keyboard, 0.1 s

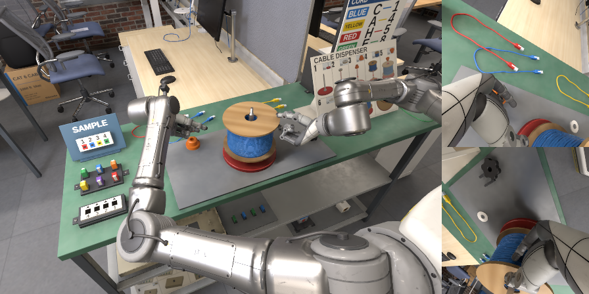R 176 508 654, -76 0 65, 0 100 0, 12, tips 15 30 134, 16 71 136, 7 47 80, -11 44 71. L -95 561 690, 88 45 16, 45 -68 -58, 36, tips 13 -15 134, 16 -87 135, 7 -47 80, -11 -43 71. Base. Camera 1526, -2 69 73, 100 3 0

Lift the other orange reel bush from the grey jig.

R> x1 L> a6 f7 w3 i4 e3 j5
